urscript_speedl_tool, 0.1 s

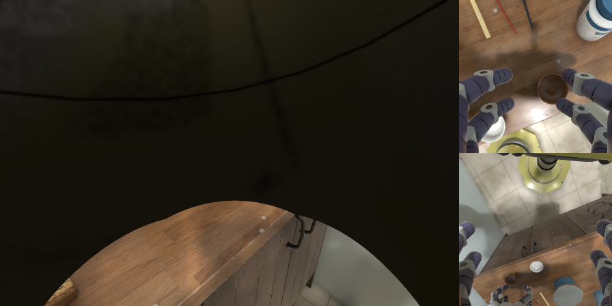R 342 -72 228, 0 100 0, -91 0 -41, 202, tips 29 -117 235, 29 116 235, -29 116 235, -29 -116 235. L 270 193 675, -18 92 35, 91 2 41, 82, tips 29 56 234, 29 -52 234, -29 -52 234, -29 52 234. Camera 317, 1 38 92, 100 -3 0

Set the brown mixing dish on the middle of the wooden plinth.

speedl(in_tool([0.000, 0.001, 0.000, 0.00, 0.00, 0.00]), a=5) # right
rq_move(0) # right
set_thumb([0.000, 0.000, 0.000]) # right
set_index([0.000, 0.000, 0.000]) # right
set_middle([0.000, 0.000, 0.000]) # right
set_ring([0.000, 0.000, 0.000]) # right
speedl(in_tool([0.005, 0.087, 0.103, 0.02, 0.11, 0.01]), a=5) # left
rq_move(139) # left
set_thumb([0.000, 0.000, 0.000]) # left
set_index([0.000, 0.000, 0.000]) # left
set_middle([0.000, 0.000, 0.000]) # left
set_ring([0.000, 0.000, 0.000]) # left
